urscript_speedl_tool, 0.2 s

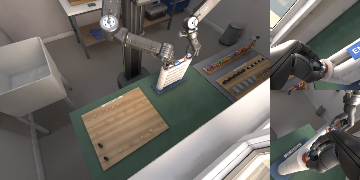R 214 604 578, 0 100 0, 71 0 71, 23, tips 13 19 104, 20 55 105, 5 54 105, -9 36 47, -18 35 43. L 388 607 678, -1 100 0, -61 -1 79, 23, tips 13 -18 104, 20 -54 105, 6 -53 105, -9 -36 47, -18 -35 43. Base. Camera 1642, 2 84 54, 100 -2 0

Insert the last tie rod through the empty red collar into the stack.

speedl(in_tool([0.000, 0.000, 0.000, -0.01, 0.00, 0.30]), a=5) # right
rq_move(230) # right
set_thumb([0.000, 0.000, 0.000]) # right
set_index([0.000, 0.000, 0.000]) # right
set_middle([0.000, 0.000, 0.000]) # right
set_ring([0.000, 0.000, 0.000]) # right
set_little([0.000, 0.000, 0.000]) # right
speedl(in_tool([0.003, -0.002, 0.000, 0.00, 0.00, 0.37]), a=5) # left
rq_move(231) # left
set_thumb([0.000, 0.000, 0.000]) # left
set_index([0.000, 0.000, 0.000]) # left
set_middle([0.000, 0.000, 0.000]) # left
set_ring([0.000, 0.000, 0.000]) # left
set_little([0.000, 0.000, 0.000]) # left
set_base([0.000, 0.000, 0.00])
